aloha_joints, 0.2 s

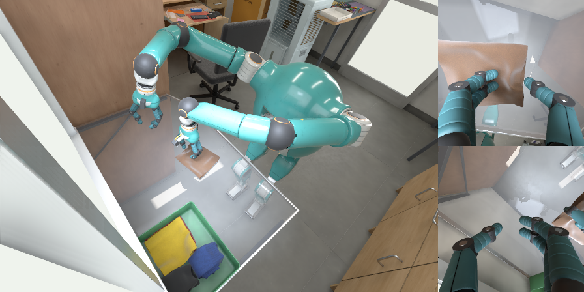R joints 121 82 -82 94 99 -90 -94, 564 -325 969, 13 -5 -99, -66 74 -13, 29, tips 0 -24 146, 12 22 146, -12 22 147. L joints 133 9 -93 60 -68 79 -9, 472 -180 863, -1 0 -100, 9 -100 0, 43, tips 0 31 145, 12 -30 147, -12 -30 147. Torso joints 381. Base. Camera 814 228 1574, -50 -38 -78, -71 69 12
[2.315, 0.154, -1.629, 1.048, -1.189, 1.372, -0.160, 0.34, 0.000, 0.031, 0.145, 0.012, -0.030, 0.147, -0.012, -0.030, 0.147, 2.116, 1.438, -1.424, 1.636, 1.723, -1.567, -1.632, 0.23, 0.000, -0.024, 0.146, 0.012, 0.022, 0.146, -0.012, 0.022, 0.147, 0.381, 0.000, 0.000, 0.000]

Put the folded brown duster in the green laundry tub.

[2.316, 0.143, -1.628, 1.031, -1.188, 1.376, -0.164, 0.35, 0.000, 0.031, 0.146, 0.012, -0.030, 0.147, -0.012, -0.029, 0.147, 2.115, 1.438, -1.424, 1.636, 1.723, -1.567, -1.632, 0.23, 0.000, -0.023, 0.146, 0.012, 0.023, 0.146, -0.012, 0.022, 0.147, 0.381, 0.000, 0.000, 0.000]
